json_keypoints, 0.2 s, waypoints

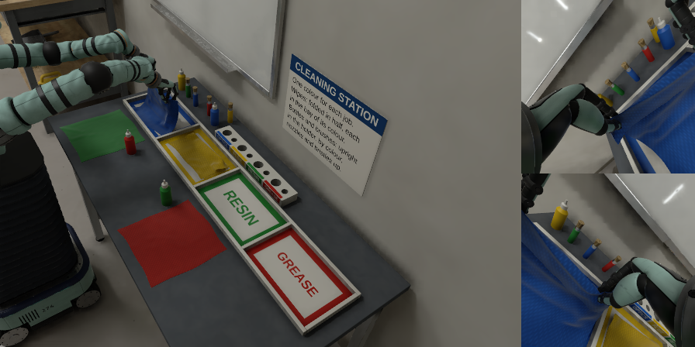R 694 -89 122, 5 5 -100, 100 -4 4, 1, tips 9 29 105, 18 37 104, 3 49 105. L 702 80 136, 4 0 -100, -100 4 -4, 0, tips 13 -26 105, 18 -39 105, 3 -38 106. Base. Camera 95 -1402 1066, 47 56 -68, 80 -60 7
{"right": {"points": [688.6, -95.6, 241.5, 683.4, -88.7, 121.3, 704.8, -89.6, 122.2], "thumb": [8.9, 29.3, 104.7], "index": [17.9, 37.5, 103.8], "middle": [3.4, 49.2, 104.6]}, "left": {"points": [697.9, 80.5, 256.2, 692.2, 80.8, 135.9, 712.4, 80.1, 136.7], "thumb": [13.1, -26.0, 105.4], "index": [18.3, -39.3, 104.6], "middle": [3.2, -38.3, 105.8]}, "base": [0.0, 0.0, 0.000]}

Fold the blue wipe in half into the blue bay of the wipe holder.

{"right": {"points": [701.4, -95.7, 231.7, 698.0, -88.7, 111.5, 718.0, -89.6, 112.6], "thumb": [12.5, 32.5, 104.2], "index": [17.8, 36.4, 103.4], "middle": [3.4, 49.1, 104.5]}, "left": {"points": [709.5, 80.5, 245.3, 706.1, 80.6, 124.9, 726.4, 79.8, 126.0], "thumb": [12.4, -31.0, 104.4], "index": [17.9, -37.5, 104.2], "middle": [3.4, -37.0, 105.2]}}
